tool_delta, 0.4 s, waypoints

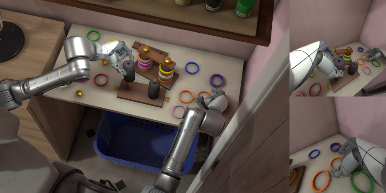R 276 1257 646, -35 72 60, 88 3 48, 45, tips 12 9 134, 16 93 136, 7 47 80, -11 43 71. L -37 1092 680, 51 82 -26, -43 -2 -90, 26, tips 14 -20 134, 16 -75 135, 7 -48 68, -11 -47 60. Base. Camera 1287, 2 89 45, 100 -2 0

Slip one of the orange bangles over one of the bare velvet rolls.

R499500500500500500501t500500500i500500500m500500500r500500499 L464500550500500500485t499488498i501511497m500500500r500500500 B500500500
